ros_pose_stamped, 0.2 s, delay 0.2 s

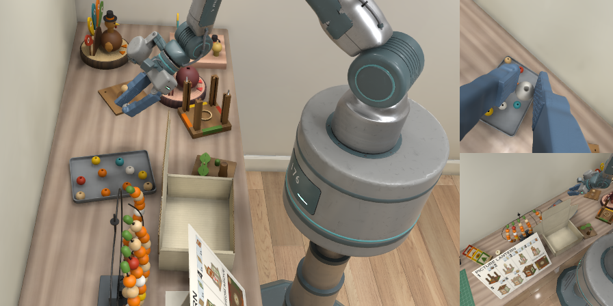R 500 -379 244, 75 4 -66, 17 -98 13, 23. Base. Camera 734 757 1218, -32 -64 -70, -93 35 10
pose: {position: {x: 0.5001, y: -0.3786, z: 0.2443}, orientation: {x: 0.904, y: 0.106, z: 0.414, w: 0.025}}
gripper: {position: 0.0233}
base: {forward: 0.0000, left: 0.0000, turn_left: 0.000}

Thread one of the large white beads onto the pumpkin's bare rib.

pose: {position: {x: 0.5262, y: -0.2999, z: 0.3141}, orientation: {x: 0.874, y: 0.224, z: 0.427, w: -0.067}}
gripper: {position: 0.0003}
base: {forward: 0.0001, left: 0.0001, turn_left: 0.000}
